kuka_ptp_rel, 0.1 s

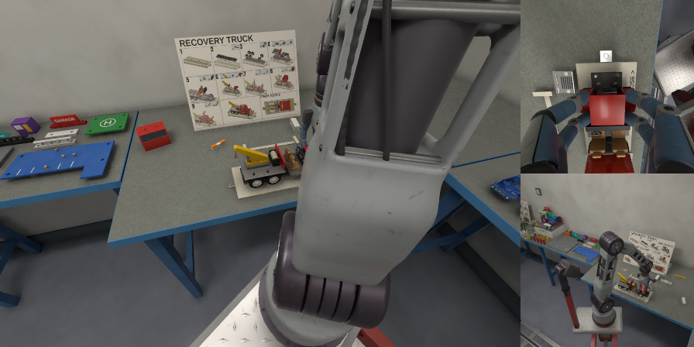R joints 56 7 134 0 39 154, 509 -298 874, -1 0 -100, -86 51 1, 47, tips 18 -31 146, 18 32 147, -18 31 146, -18 -31 147. Torso joints 300. Base. Camera 299 134 1271, 48 -48 -73, -71 -70 0

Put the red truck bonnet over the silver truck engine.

PTP_REL {A1 0.02, A2 -0.34, A3 -0.20, A4 0.01, A5 0.54, A6 -0.02}
GRIP(46.2)
SET_thumb({thumb_x 0.0, thumb_y -1.3, thumb_z -0.7})
SET_ring({ring_x 0.0, ring_y -1.1, ring_z 0.5})
